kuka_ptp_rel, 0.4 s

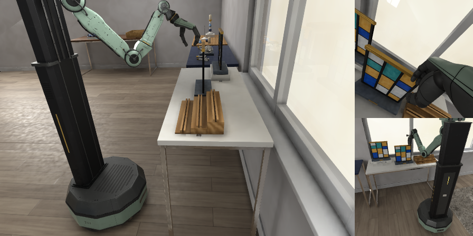R joints -38 33 112 -19 -103 21, 605 349 1153, 12 9 -99, 98 12 13, 36, tips 19 28 148, 27 83 150, 5 84 149, -16 84 145. Torso joints 709. Base. Camera 874 -1091 1381, -23 86 -46, 97 23 -5

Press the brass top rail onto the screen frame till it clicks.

PTP_REL {A1 0.42, A2 -16.44, A3 10.90, A4 -1.55, A5 17.03, A6 5.75}
GRIP(36.7)
